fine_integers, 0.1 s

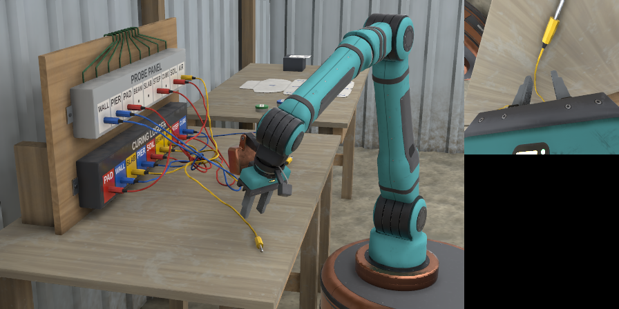R 538 497 61, 24 -31 -92, 79 61 0, 38. Camera 594 1914 637, -1 -95 -30, -100 1 -1
53842,49700,6096,12238,24805,-2530,3788

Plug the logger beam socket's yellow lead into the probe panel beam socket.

53691,50098,6698,6286,25972,-1529,3788
